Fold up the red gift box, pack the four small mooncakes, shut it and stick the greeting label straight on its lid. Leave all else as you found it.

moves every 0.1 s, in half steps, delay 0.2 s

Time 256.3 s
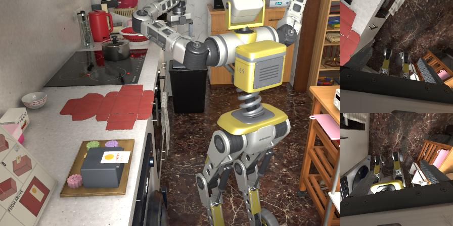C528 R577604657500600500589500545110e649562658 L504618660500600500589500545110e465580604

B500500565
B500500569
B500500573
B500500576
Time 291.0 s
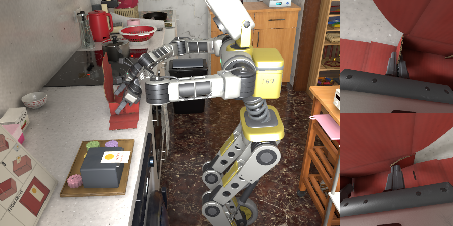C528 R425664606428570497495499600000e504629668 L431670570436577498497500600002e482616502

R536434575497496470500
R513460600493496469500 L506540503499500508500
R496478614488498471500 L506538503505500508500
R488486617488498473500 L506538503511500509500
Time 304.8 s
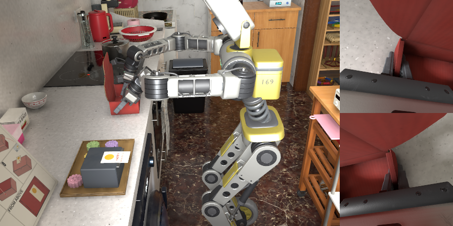C528 R431671619462593498494500600009e504623669 L430669572432573497495499600013e482613504

hold
R502492498500498500517 L504530496497500508487
R506478499500498504500 L502522496
R510438499495500530500
R510402501490508551500
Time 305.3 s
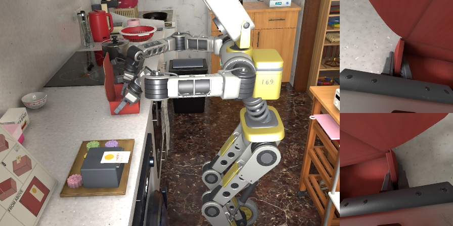C528 R432670619462593498494499600023e504622670 L430669571432574497495499600009e482613504

R509394491470524540500
R504406480448540516515e515482517
R498420476438548497500e502480500 L502522498
R496432474435550486526e493486491
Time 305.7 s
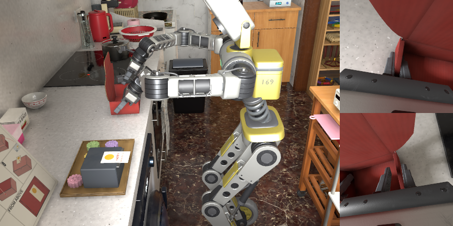C528 R434649617438578492506515599039e511618679 L430669571432573497495499600009e482613504

R496436472433550482500e491494489
R496432472431550482527
R496432474431550482500
R492438473433550482507
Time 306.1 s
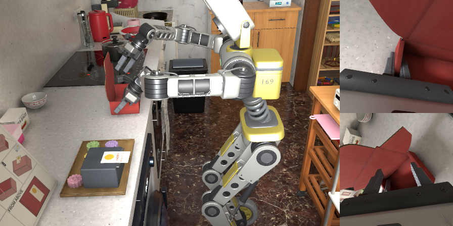C528 R434635612439576479539552576067e510616677 L430669571432573497495500600009e482613504

R481452468439548485500
R469470463447542487500
R463500467467524491500
R466524477488508497500
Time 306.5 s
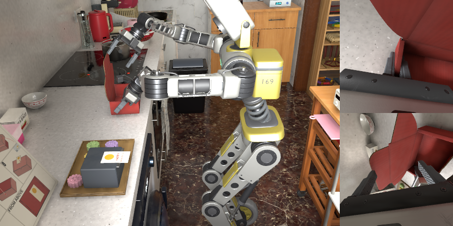C528 R431621605437569464568571517101e506615673 L430669571432573497495500600009e482613504

R479524488
hold
hold
hold
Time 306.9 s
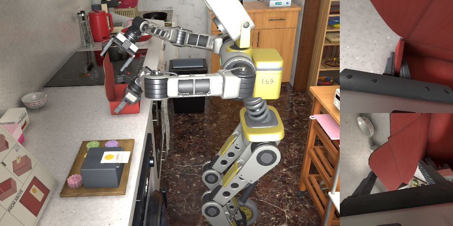C528 R426624600436567462571570504101e504617670 L430669571432573497495500600009e482613504

hold
hold
R496502500 L500522498497498508500
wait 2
R498502502
hold
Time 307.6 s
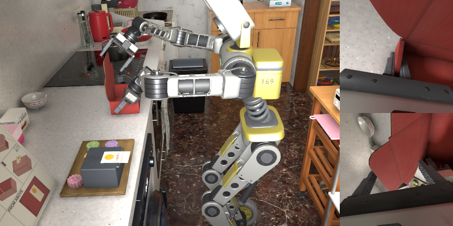C528 R425624600436567462571571505101e504617670 L430669571432573496495500600009e482613505

hold
R500500500500500504460
R502500500499500506460 L500522498
R504500502499500506460
R504506502499500506460
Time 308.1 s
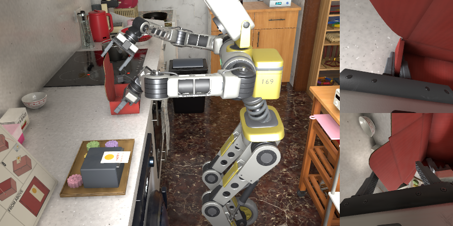C528 R426623600434565462569572505074e504618670 L430669571432573496494500600009e482613505

R502504502499502506460
R502508504499502506490
R498502504499500506495
R498502502500500502486
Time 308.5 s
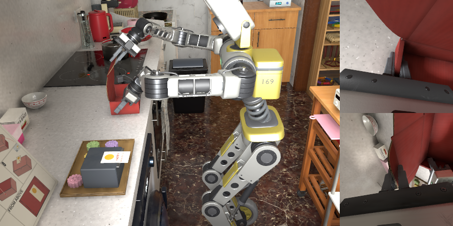C528 R427623600431562462566575504009e506619672 L430669571432573496494500600009e482613505

hold
hold
hold
hold
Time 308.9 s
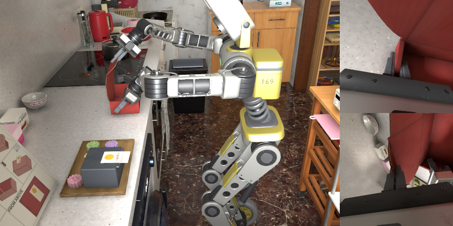C528 R427623601431561462565576504002e506619673 L430669571431572496494500600009e482613505

R470506501498502520500
R446516499499502536500
R440526501499500530500
R442530499500502518500
R446538499501502508500
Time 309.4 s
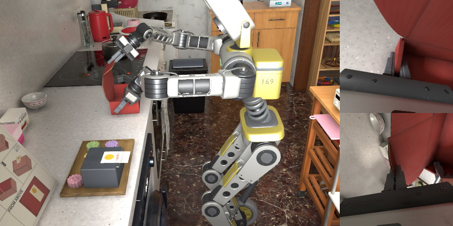C528 R422625600423551461555584503002e507623673 L430669571432573496494500600009e482613505

R454542500502502498500
R480520502502502474500
R508492505504502450500
R528474504505502442500
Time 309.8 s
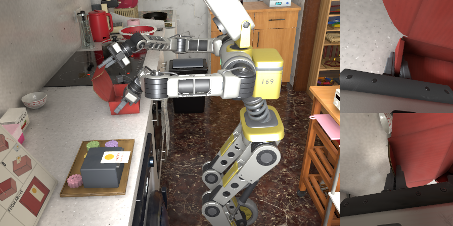C528 R410630600420545461548588503002e503625668 L430669571433574496494500600009e482613505

R532470505505502446528
R526476504503502460500
R520476506502500476500
R534454519
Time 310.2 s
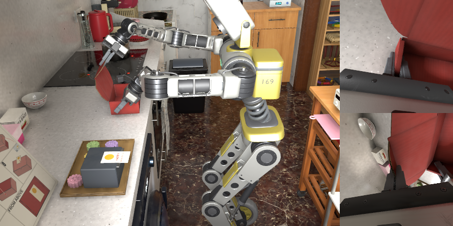C528 R416624601444574462578562504020e499613660 L430669572431573496494500600009e482613505

R549428532
R536446525
R511484507502500498500
hold
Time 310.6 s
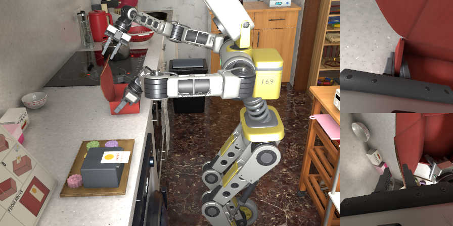C528 R423614605449577463582557505030e501608663 L430669571432573496494500600009e482613505

hold
R517516540490526475511 L500512496497500508517
R533528577480552452523 L502498496498500504500
R542532592477560444500 L516472499499500490500
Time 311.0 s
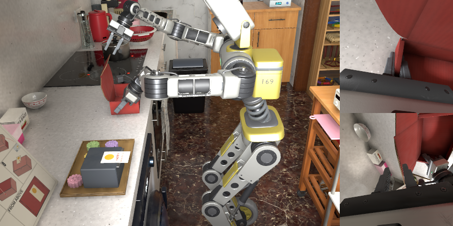C528 R425612606450579464584554503036e502607664 L430669571432573496494500600009e482613505

R547532586477560444512 L528442502502502478500
R545534586477560446500 L536416499502502482500
R537542583478556448511 L539408487
R512560567485540463500 L538428453
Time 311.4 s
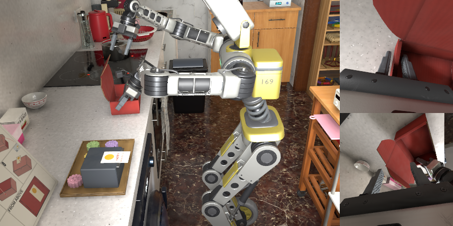C528 R434618623468589467590518461065e505607670 L433662571439579497495500600026e483609503

R492572547492522479500 L531458416500500500513
R490550523497508490500 L521482393500500498500
R495516508500502498500 L512498387501500494515
L500502386501500492500
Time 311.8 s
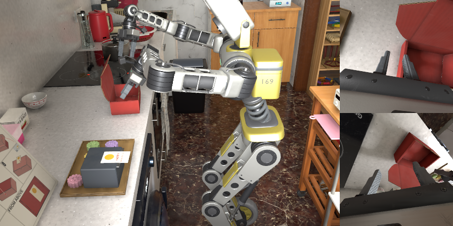C528 R437632639484592463573486434076e509613675 L442646559441581497495500600039e490601486

L490502387499500490503
L484502388499500490500
L482502388501498488500
L482502388501498488500
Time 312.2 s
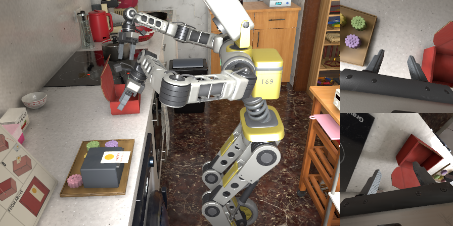C528 R437633639484592463573486433076e509613676 L442646537445584497496500600057e499604471

L481506392499500488500
L484528406499500490500e537510469
R500502500 L486546425501500492500e528516476
L492534457e515514487
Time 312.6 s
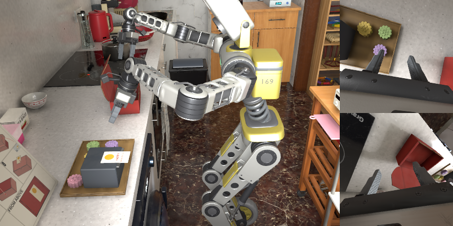C528 R437633639484592463573487433076e509613676 L437647512453588498495500600057e510608459

hold
hold
hold
hold
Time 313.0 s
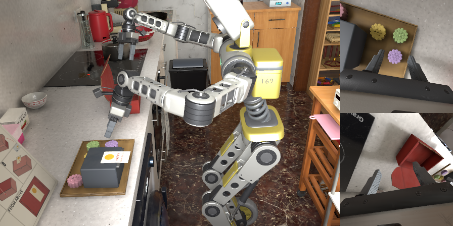C528 R437633639484592464573487433076e509613676 L435653502456590498496500600057e514610456

hold
hold
R500498498
hold
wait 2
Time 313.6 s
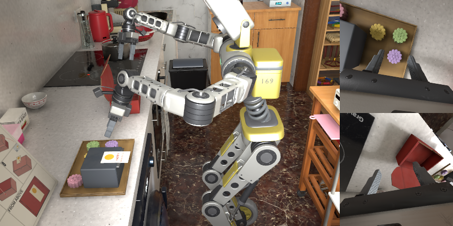C528 R437633639484592464573487433076e509613676 L436653502456590498495500600057e514610456

L500544500498498500500
L500582500
R500502500 L502580500
L502552500
L502526502
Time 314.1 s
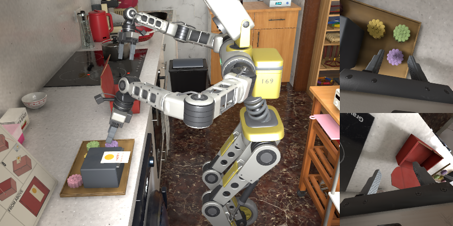C528 R437633639484592464573487433076e509613676 L435662502456590497495501600057e513612456

hold
R500500500 L500502500
L500500500500500500485
hold
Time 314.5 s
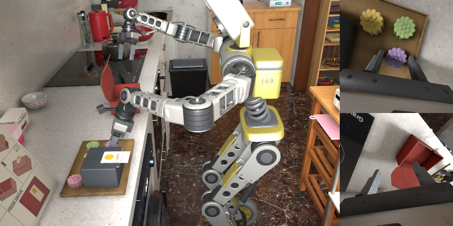C528 R437633639484592463573487433076e509613676 L436669502456590497495501600057e513615456

hold
L500500500500500500493
hold
hold
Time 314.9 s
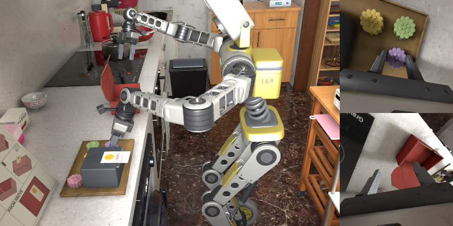C528 R437633639484592464573487433076e509613676 L436669502456590497495501600044e513615456

L500500500500500500507
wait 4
L500448500
L500398504
L506390529500504500500
L509414557500508500500e478464520
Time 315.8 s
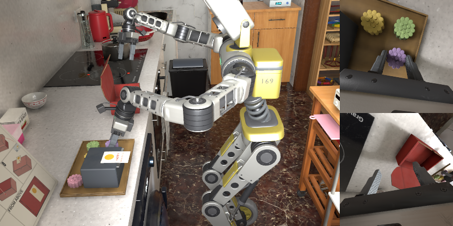C528 R437633639484592464573487433076e509613676 L436662502456590497495501600044e513612456

L515450588500514500500e465466533
L519482610500516500500
L520498618500518500500
L520500620500518500500
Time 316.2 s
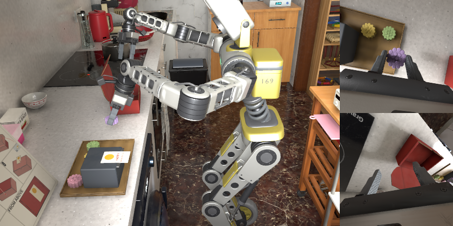C528 R437633639484592464573487433076e509613676 L438646514456590500501501600044e509606460

L516502622500514500500
L510502621502512500500
L502502621502510500500e451484584
L496502618500508500500
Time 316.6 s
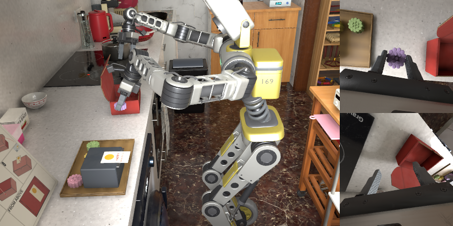C528 R437633639484592464573487433076e509613676 L442646540456590504513501599044e497603473

L490504620
L484504619502502500500
L482504617
L482506617
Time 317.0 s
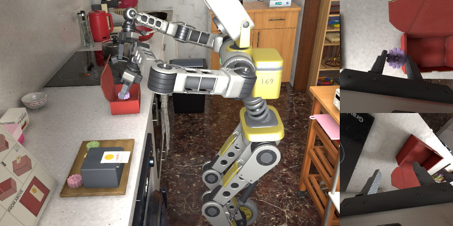C528 R437633639484592464573487433076e509613676 L441647567457590507518501598044e487600494

L480508617
L476518610
L471550580
L466580545
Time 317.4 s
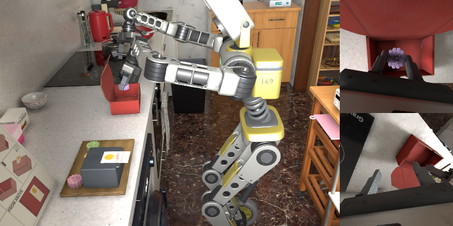C528 R437633639484592464573487433076e509613676 L438648593457590508519501598044e483601520

L470582518
L480568502
L488550495
L494534495
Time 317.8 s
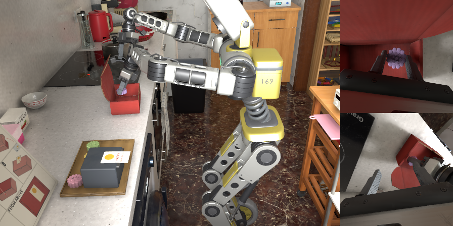C528 R437633639484592464573487433076e509613676 L432663606457590508519500598044e484610535

L496518498
hold
L500500500
hold
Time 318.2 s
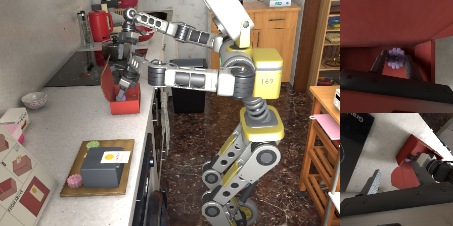C528 R437633639484592464573487433076e509613676 L430671605457590508519500598044e483614535

L500500500500500500513
hold
hold
hold
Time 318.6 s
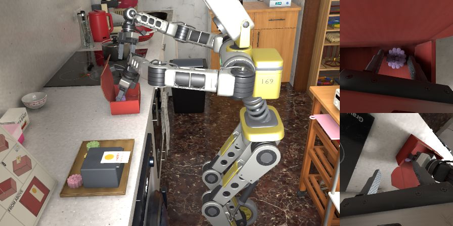C528 R437633639484592463573487433076e509613676 L430671605457590508519500598057e483614535

L502492500
L512450501
L522406496
L528394474
L529408446
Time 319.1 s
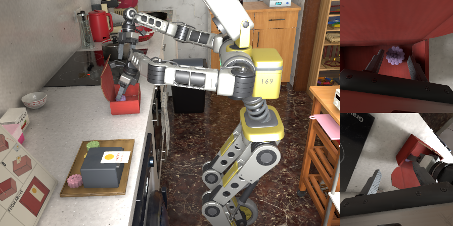C528 R437633639484592463573486433076e509613676 L432663606457590508519500598057e483612535

L525442416
L521476391
L520494381
L518500379
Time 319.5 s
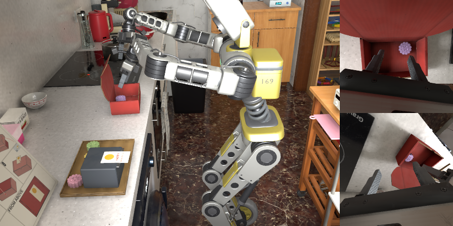C528 R437633639484592463573486433076e509613676 L438646592456590508519500598057e483601521

L518502379
L514504379498496498500
L504502378498486496500
L491502377501476494500
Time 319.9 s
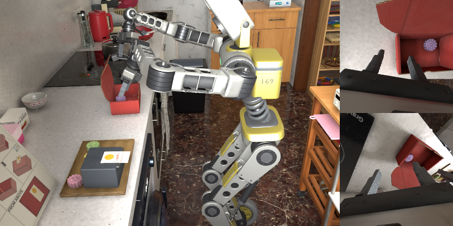C528 R437633639484592463573486433076e509613676 L442646565456589508519500598057e486600495

L470502379501462494500
L456504382501450492500
L448502387503444490500e514498481
L443502389503440490500
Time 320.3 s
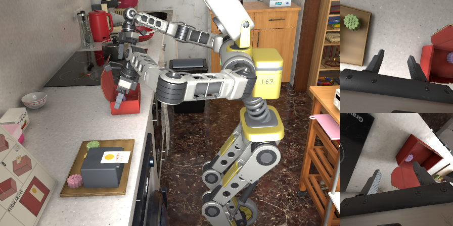C528 R437633639484592463573487433076e509613676 L436646535460591497491499600057e495603475

L443500391501438492500
L445508395501440492500
L452528410501448492500
L464548431501458494500
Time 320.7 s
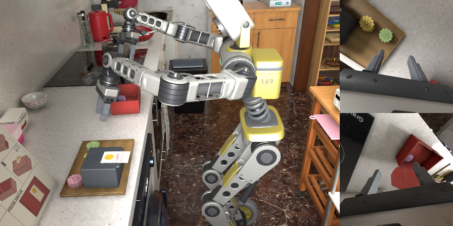C528 R437633639484592464573487433076e509613676 L425646514470594484452499588057e496603475

L479536460500478498500
L493512487500494500500
L500500500
hold
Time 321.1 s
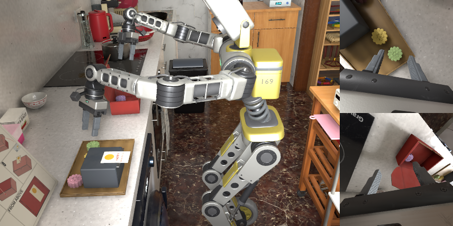C528 R437633639484592464573487433076e509613676 L419653501478595479432500573057e493606477

hold
hold
L500544502
L500584502500500502500
L500580500
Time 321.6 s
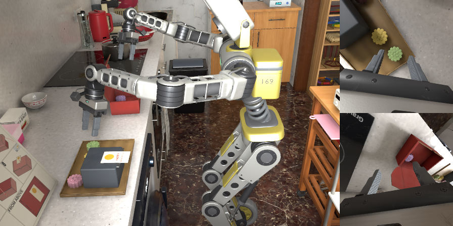C528 R437633639484592464573487433076e509613676 L419653502478595479432501573057e493606477

L500552500
L502526500
hold
hold
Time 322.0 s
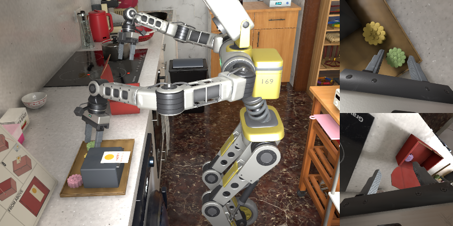C528 R437633639484592464573487433076e509613676 L419669502477595479432500573057e493613477

L500500500500500500484
hold
hold
hold
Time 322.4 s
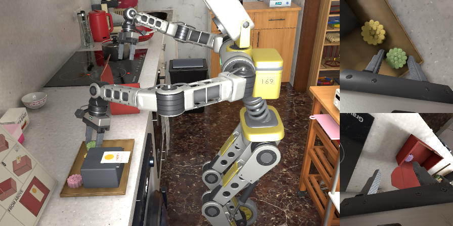C528 R437633639484592463573487433076e509613676 L419670502477595479432500573048e493613476

hold
hold
L500448500500500500496
L502398504500502500500
L514388527500510500500
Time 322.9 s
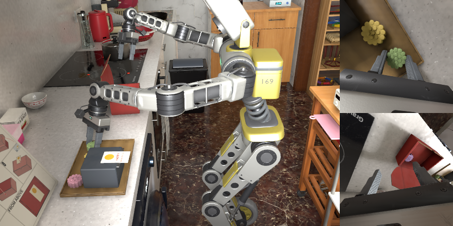C528 R437633639484592464573487433076e509613676 L419669502477595478432500573044e493611476

L528412553500522500500
L539448580498534500500e504468504
L550482599500542498500
L557498609500544498500
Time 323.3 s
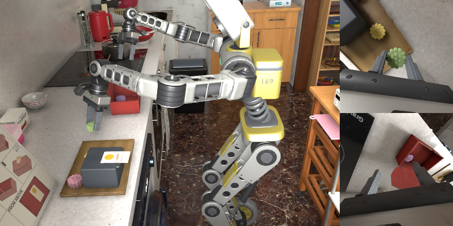C528 R437633639484592463573487433076e509613676 L422649508475595481438500579044e494604477

L557500611500544500500
L551502613500542500500
L542502616502540500500
L530504619502532498500
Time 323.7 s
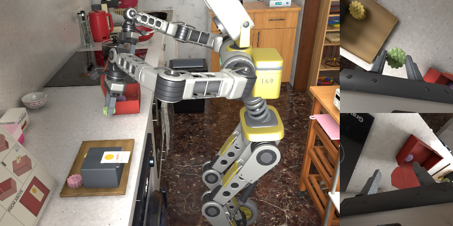C528 R437633639484592464573487433076e509613676 L435646534470595490471501596044e492601481

L518504620500524498500
L500506620500514500500
L488508619500508502500e475494606
L478510619
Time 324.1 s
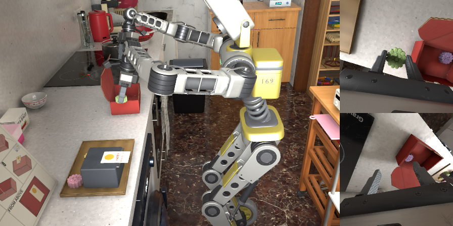C528 R437633639484592464573487433076e509613676 L441647557469595497492501600044e487601493

L472518612
L467552581502500500500
L464582547
L470584518
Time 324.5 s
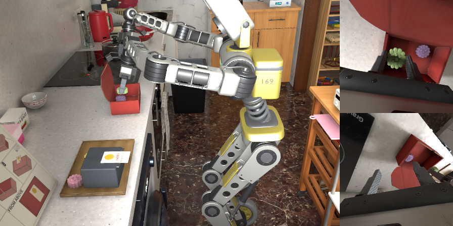C528 R437633639484592464573487433076e509613676 L436651585469595498495501600044e482604522

L480568502
L488550497
L494536497
L496518498
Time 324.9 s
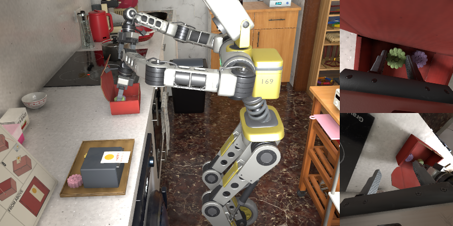C528 R437633639484592464573487433076e509613676 L431666589469595498495500600044e482611526

L498504498
hold
hold
L500500500500500500513
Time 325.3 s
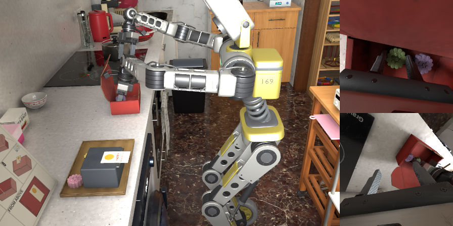C528 R437633639484592463573487433076e509613676 L430671589469595498495500600044e482613527

hold
hold
hold
L502492500
L510450501
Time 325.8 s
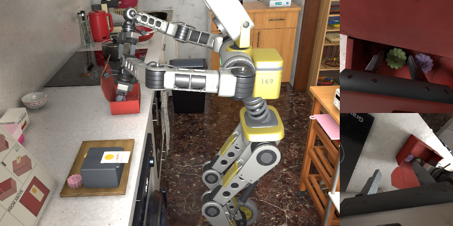C528 R437633639484592463573487433076e509613676 L430671589469595498495500600057e482613527

L520406498
L530394477
L532408451
L529442418
